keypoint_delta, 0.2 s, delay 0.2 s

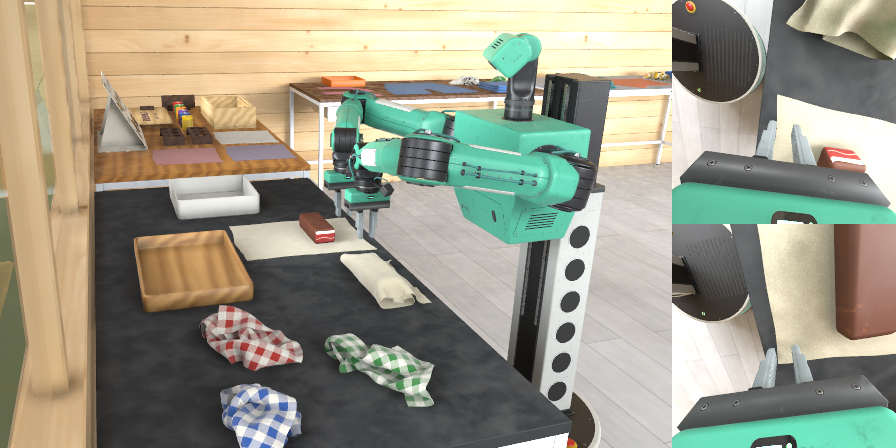R 37 617 1874, 1 100 0, -94 0 -33, 23. L 93 617 1693, 0 100 0, -95 0 -32, 23. Base. Camera 649, 1 33 94, 100 -2 0

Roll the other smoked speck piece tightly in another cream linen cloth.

R495508505500500502500500502 L494508507 B500500500
